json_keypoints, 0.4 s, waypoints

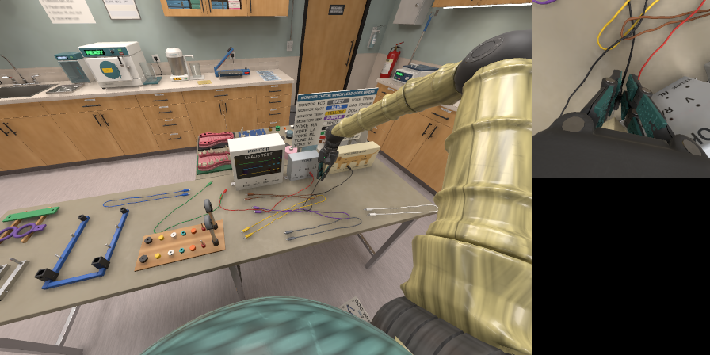R 730 -504 894, -7 10 -99, 79 62 1, 11. Base. Head -16 42. Camera 131 -25 1515, 71 -21 -67, -28 -96 0
{"arm": {"points": [738.4, -515.4, 1013.6, 717.9, -513.4, 894.4, 742.6, -494.0, 894.6]}, "base": [0.0, 0.0, 0.000], "head": [-0.280, 0.732]}

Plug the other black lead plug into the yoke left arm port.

{"arm": {"points": [725.5, -512.8, 1034.1, 708.2, -515.6, 915.0, 717.2, -497.3, 915.0]}, "head": [-0.278, 0.731]}
